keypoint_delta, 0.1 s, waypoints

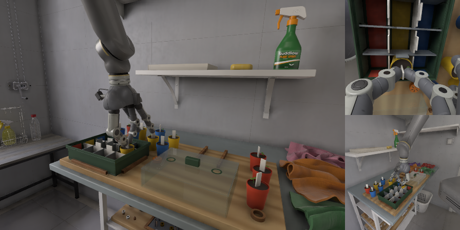R -144 188 537, 6 99 11, 46 -12 88, 0, tips 0 -13 176, 30 95 177, 0 11 178, -30 103 173. Base. Camera 294, 1 19 98, 100 -3 0

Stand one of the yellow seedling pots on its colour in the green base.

R500499500495502489507498511t500493500i500517490m500505499r500512492 B500500500
